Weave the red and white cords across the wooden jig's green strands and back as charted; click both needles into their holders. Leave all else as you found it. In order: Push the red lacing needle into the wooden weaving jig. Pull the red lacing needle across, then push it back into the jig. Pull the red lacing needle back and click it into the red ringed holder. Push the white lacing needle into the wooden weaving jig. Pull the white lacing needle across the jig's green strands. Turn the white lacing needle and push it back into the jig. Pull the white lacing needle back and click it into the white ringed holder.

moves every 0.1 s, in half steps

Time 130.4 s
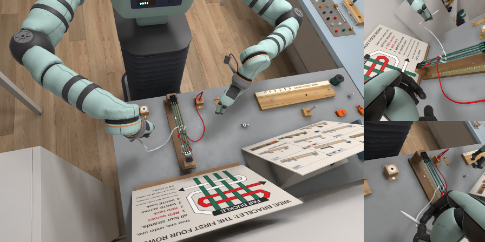C566 R485665305470594482583535543000t514531590i516543592m506537553e421614344 L554667337500600500551500586007t514474590i515447591m505463563e614632413

R548514491507566483500
R544514493498564486500
R540512494486562490500
R538512494475562495500
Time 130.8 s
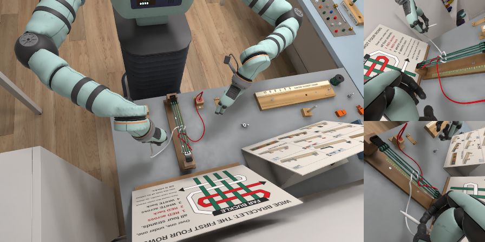C566 R495668303472596491596528497000t514531590i516543592m506537553e423615344 L554667337500600500551500586007t514474590i515447591m505463563e614632413

R536512495468560499500
R536510495466560498500
R534510496464560499500
R534510494465560501500
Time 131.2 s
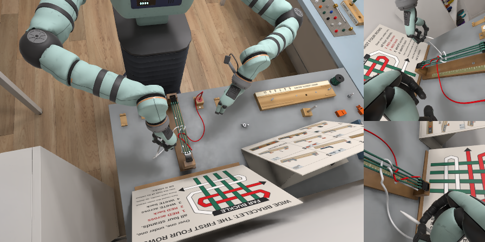C566 R503671301466592482583521449000t514531590i516543592m506537553e428612343 L554667338500600500551500586007t514474590i515447591m505463563e614632413

R534510494465558501500
R534510496466556500500
R532510501469550501500e583504504
R527510506476530503500
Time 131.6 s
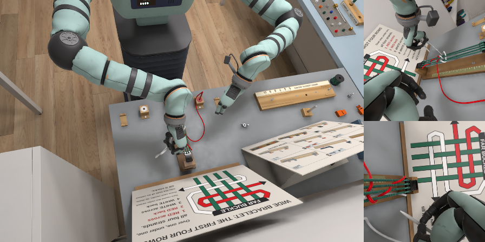C566 R510675300457587477557507418000t514531590i516543592m506537553e443611343 L554668337500600500551500586007t514474590i515447591m505463563e614632413

R521508512485510507500
R510504513492502507500
R504502511495500504500
hold
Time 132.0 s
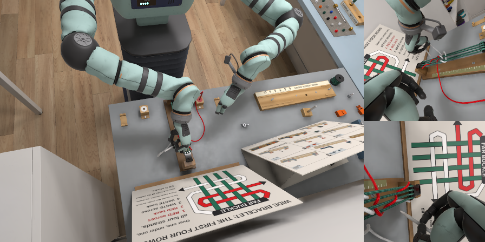C566 R513676302453584473555504417000t514531590i516543592m506537553e450613344 L554667338500600500551500586007t514474590i515447591m505463563e614632413

R499498503
hold
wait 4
R494496502
hold
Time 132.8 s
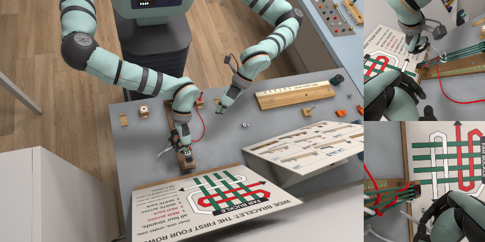C566 R512676302453584473555504417000t514531590i516543592m506537553e450613344 L554667338500600500551500586007t514474590i515447591m505463563e614633413

hold
hold
R501502504
R504506507
R508508512
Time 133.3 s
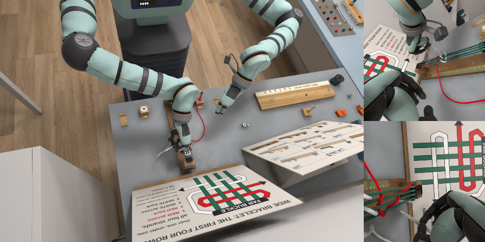C566 R513677303453584473555504417000t514531590i516543592m506537553e450613344 L554667338500600500551500586007t514474590i515447591m505463563e614633413

R511512515
R511514515
R510514513500498500500
R506508513499486503500
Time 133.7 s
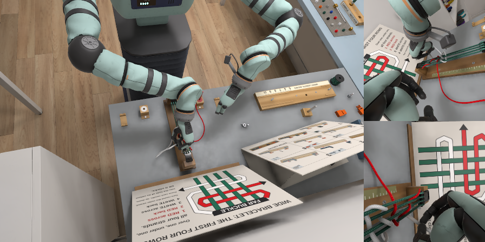C566 R516680305453584473556504417000t514531590i516543592m506537553e453616345 L554667338500600500551500586007t514474590i515447591m505463563e614633413

R501504510497474503500
R494500506493464504500
R491496505491458505500
R490494507491454505500e458490494
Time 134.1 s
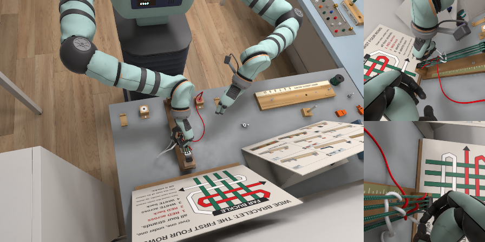C566 R516681306459581457575503434000t514531590i516543592m506537553e447615344 L554667338500600500551500586007t514474590i515447591m505463563e614633413

R491494511491454505500e459488496
R493494519490454503500e455492497
R494496527492454500500e455496497
R492498530494454502500
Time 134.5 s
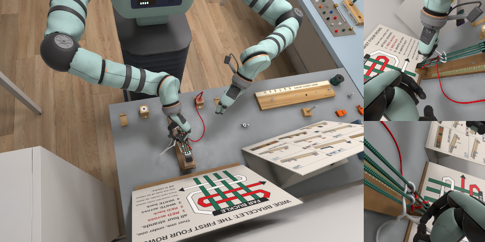C566 R515680309476576440593501464000t514531590i516543592m506537553e437613343 L554668338500600500551500586007t514474590i515447591m505463563e614632413

R494498527494458502500
R494496521496468499500
R497498516498480501500
hold
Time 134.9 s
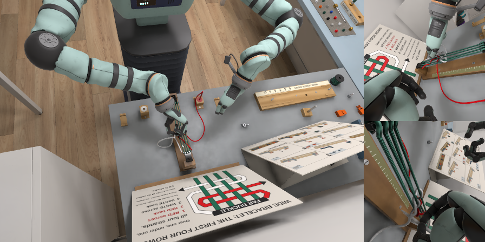C566 R515680314491574433599501488000t515532590i516543592m506537553e430612343 L554667337500600500551500586007t514474590i515447591m505463563e614632413

R497496505500498500500
R497496503
hold
hold
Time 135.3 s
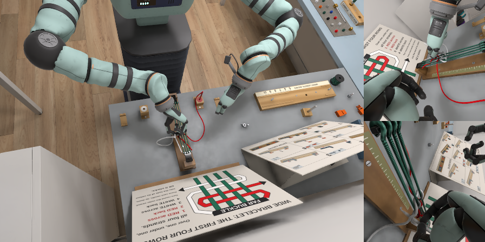C566 R515680314491574433599501489000t515532590i516543592m506537553e430612343 L554667337500600500551500586007t514474590i515447591m505463563e614632413

hold
hold
hold
hold
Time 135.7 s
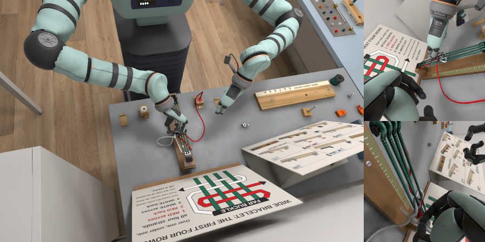C566 R515680314491574433599501489000t515532590i516543592m506537553e430612343 L554667337500600500551500586007t514474590i515447591m505463563e614632413

hold
hold
hold
hold
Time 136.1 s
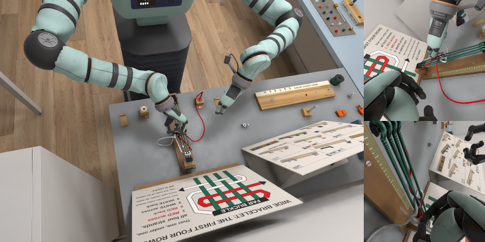C566 R515680314491574433599501489000t515532590i516543592m506537553e430612343 L554667337500600500551500586007t514474590i515447591m505463563e614632413

hold
hold
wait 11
R500496500
R501492497
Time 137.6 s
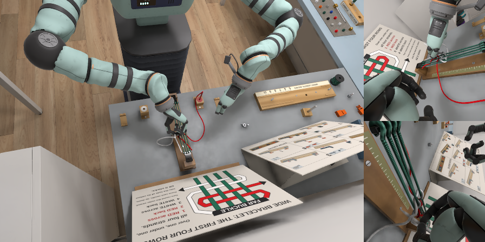C566 R515680314491574433599501489000t515532590i516543592m506537553e430612343 L554667337500600500551500586007t514474590i515447591m505463563e614632413

R500486494
R501478489
R499472484
R497466482 L499496503
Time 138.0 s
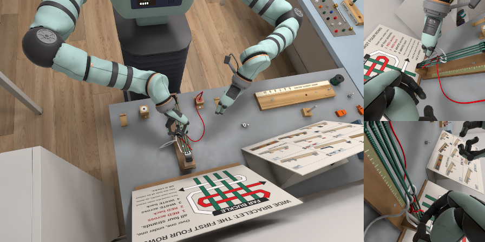C566 R516676311491574433599501489000t515532590i516543592m506537553e430609343 L554667337500600500551500586007t514474590i515447591m505463563e614632413

R494466487499498498500 L500496508497504503500
R487468498497492497500 L503494516495510506500
R468478531490478495500 L506494525494516506500
R446488561482464491500e407514516 L506494532490518509500
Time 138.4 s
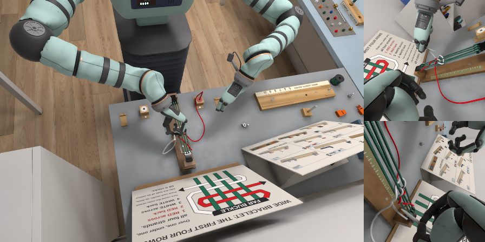C566 R513671311498572430600499497000t515532590i516543592m506537553e423606344 L555667340496600497557504582007t514474590i515447591m505463563e616633417

R436490577479456488500e391524528 L506494534490520509500
R435492581477454486500e388530537 L506494534490522509500e513514542
R438494578477454486500 L508494533491522511500e511516541
R441500573477456486500 L510494532491520511500
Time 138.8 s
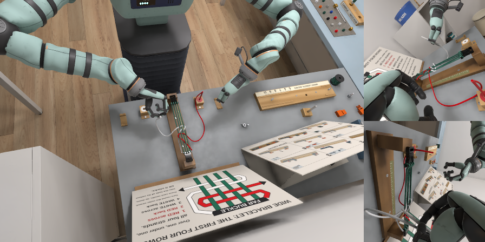C566 R500669328529558424595492530000t515532590i516543592m506537553e399612352 L557666347488599490569515571007t514474590i515447591m505463563e619635427

R446510567472464486500 L510494532491520511500
R449524560467476481500 L508496533490520509500
R455536550461488476500 L508496533490522509500
R461546542459496475500 L508494533490522509500
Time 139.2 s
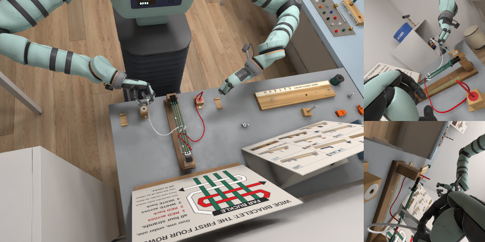C566 R490673340550534420586490550000t515532590i516543592m506537553e381630368 L559665354478597486577526558007t514474590i515447591m505463563e621637436

R472542530469500482500e471590568 L509494529492518509500
R485532519484500490500e490550536 L508496525494516508500
R497520509494500495500 L506498519495512506500
R501512502 L504498511497508503500
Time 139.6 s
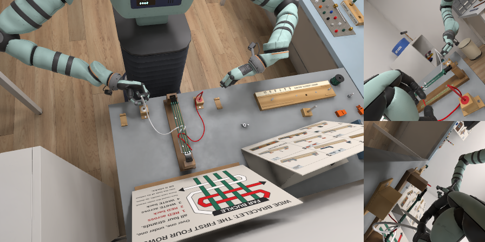C566 R486680344553517417585489552000t515532590i516543592m506537553e377643378 L560665359471594483582534547007t514474590i515447591m505463563e621639441

hold
hold
Rt500512493m500501499
hold
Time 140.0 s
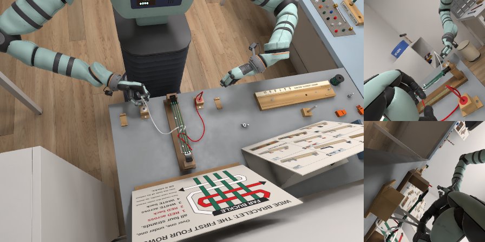C566 R486681344553517417585489552000t515532590i516543592m506538553e377644378 L560665360470594483582534545007t514474590i515447591m505463563e621640442

hold
hold
hold
R501498502
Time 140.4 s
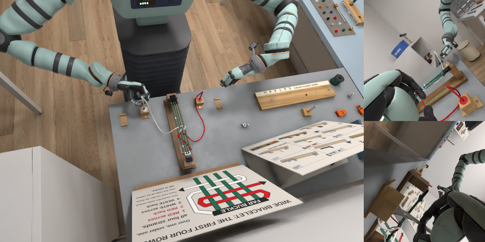C566 R486681344553517417585489552000t515532590i516543592m506538553e377644378 L560665360470594484582534546007t514474590i515447591m505463563e621640442

hold
hold
R500496500
hold
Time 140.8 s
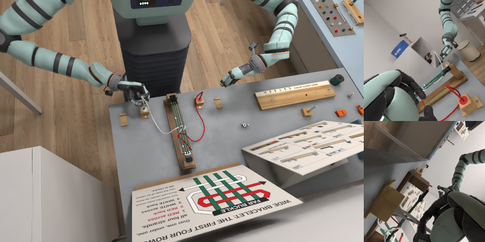C566 R487681344553517417585489552000t515532590i516543592m506538553e377644378 L560665360470594484582534546007t514474590i515447591m505463563e621640442

hold
hold
hold
hold
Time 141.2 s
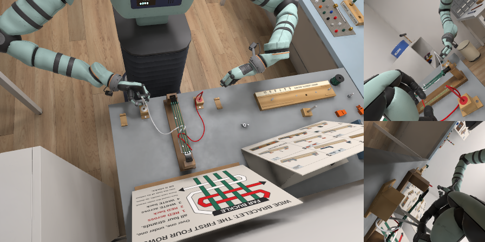C566 R487681344553517417585489552000t515532590i516543592m506538553e377644378 L560665360470594484582534546007t514474590i515447591m505463563e621640442

hold
R499498503498500501500
R499502504497498509500
R499506504495498518500
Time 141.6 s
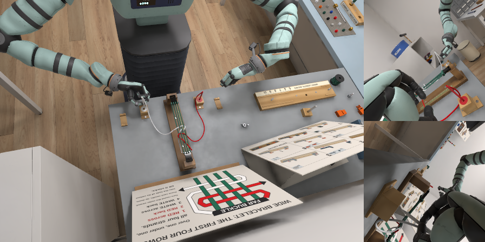C566 R487681344553518417585492552000t515532590i516543592m506538553e377643377 L560665360470594484582534546007t514474590i515447591m505463563e621640442

R499512503496498514500
R498518501
R498522501
R499522503
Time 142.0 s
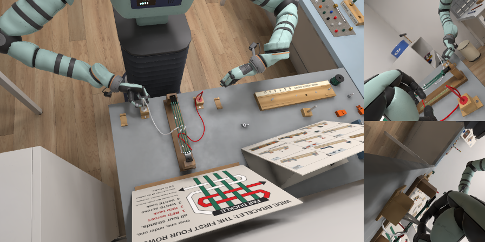C566 R486686344552520417585498553000t515532590i516543592m506538552e378644377 L560665360470594484582534546007t514474590i515447591m505463563e621640442

R501518502
R499516503
R499510503
R499508503
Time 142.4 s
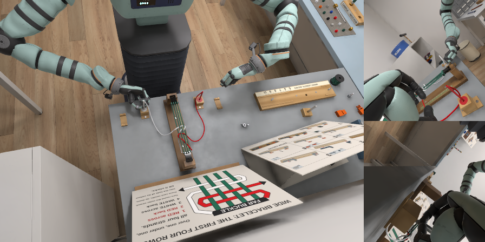C566 R487689344552519417585498553000t514532590i516543592m506538552e379647378 L560665360470594484582534546007t514474590i515447591m505463563e621640442

hold
R498504501
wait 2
Rt502506497i501494497
Rt501500500i500499500
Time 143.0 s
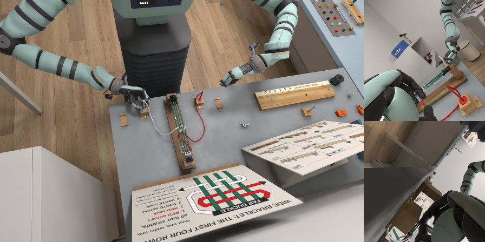C566 R487689344552519417585498553000t512532590i516543592m506538552e379647378 L560665360470594484582534546007t514474590i515447591m505463563e621640442

Rt500499500i500501500
Rt500498500i500502500
Rt500498500i500503500
Rt500497500
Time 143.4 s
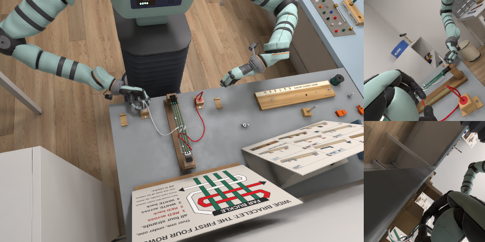C566 R486690344552520417585498553000t512530590i516545592m506538553e379648378 L560665359470594484582534546007t514474590i515447591m505463563e621640442

Rt501493501i499509499m500499504
Rt502495500m500499505
Rt502498500i499506499
Rm499500505
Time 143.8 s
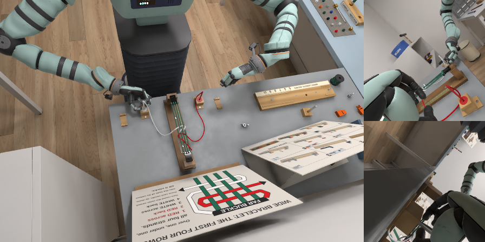C566 R486690344552520417585498553008t513525590i515553591m506537557e379648378 L560665360470594484582534546007t514474590i515447591m505463563e621640442

Rm499500505
Rt501500500
R497492505
R495484512m500500501
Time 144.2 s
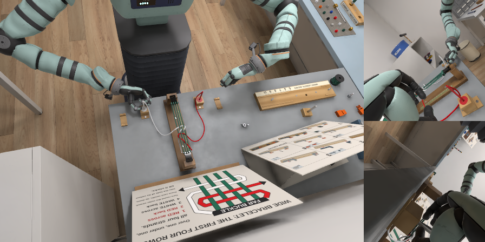C566 R486690344552520417585498553007t514526590i515554591m505537561e379647378 L560665360470594484582534546007t514474590i515447591m505463563e621640442

R485468513501498502500
R473446506503492503500
R463426495505486503500e468414504
R457412484506482505500e472384498
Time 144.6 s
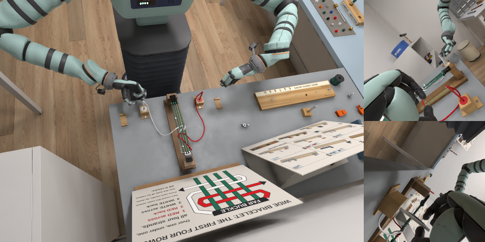C566 R481679345556523420582499558007t515526590i515554591m505537562e373635379 L560665360470594484582534545007t514474590i515447591m505463563e621640442

R456412478507480508500
R460422479507482508500
R467436483506486505500
R478458490503490503500
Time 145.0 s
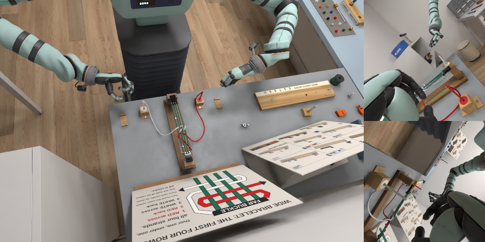C566 R472663341564529429574500567007t515526590i515554591m505537562e371609380 L560665359470594484582534546007t514474590i515447591m505463563e621640442

R488476495
hold
hold
R501498502500498500500
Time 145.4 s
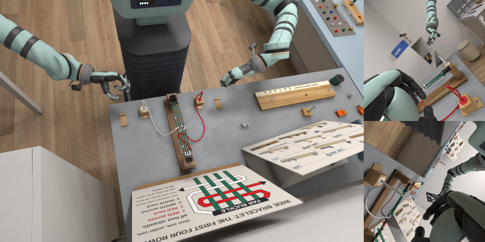C566 R471660340566530431572500569007t515526590i515554591m505537562e370605381 L560665360470594484582534546007t514474590i515447591m505463563e621640442

hold
R499498503500500500500
R499498503
hold
